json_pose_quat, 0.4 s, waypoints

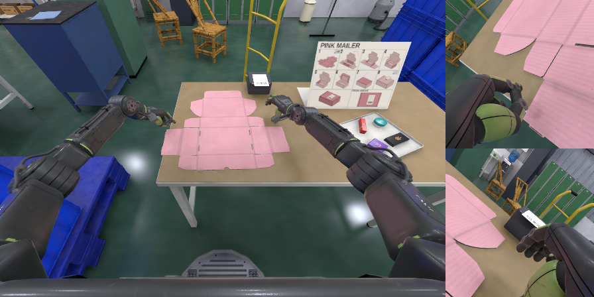R 745 -229 848, 45 15 -88, 85 24 47, 67, tips 15 6 125, 21 88 125, 4 88 125, -12 89 122, -28 90 109. L 648 263 831, 0 -1 -100, -88 47 0, 0, tips 33 -78 95, 28 -107 124, 6 -40 64, -10 -38 58, -22 -38 54. Base. Head 0 52. Camera 100 0 1394, 61 0 -79, 0 -100 0
{"right": {"position": [0.745, -0.229, 0.848], "rotation": [0.138, 0.582, 0.777, 0.198], "gripper": 0.067, "thumb": [0.015, 0.006, 0.125], "index": [0.021, 0.088, 0.125], "middle": [0.004, 0.088, 0.125], "ring": [-0.012, 0.089, 0.122], "little": [-0.028, 0.090, 0.109]}, "left": {"position": [0.648, 0.263, 0.831], "rotation": [0.002, 0.513, -0.859, 0.002], "gripper": 0.000, "thumb": [0.033, -0.078, 0.095], "index": [0.028, -0.107, 0.124], "middle": [0.006, -0.040, 0.064], "ring": [-0.010, -0.038, 0.058], "little": [-0.022, -0.038, 0.054]}, "base": [0.000, 0.000, 0.000], "head": [-0.002, 0.908]}

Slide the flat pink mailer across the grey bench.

{"right": {"position": [0.742, -0.227, 0.823], "rotation": [0.139, 0.582, 0.777, 0.197], "middle": [0.004, 0.088, 0.126]}, "left": {"position": [0.647, 0.264, 0.807], "rotation": [0.002, 0.519, -0.855, 0.002], "thumb": [0.034, -0.079, 0.094], "index": [0.029, -0.111, 0.121], "middle": [0.005, -0.040, 0.065], "little": [-0.021, -0.038, 0.054]}, "head": [0.001, 0.907]}
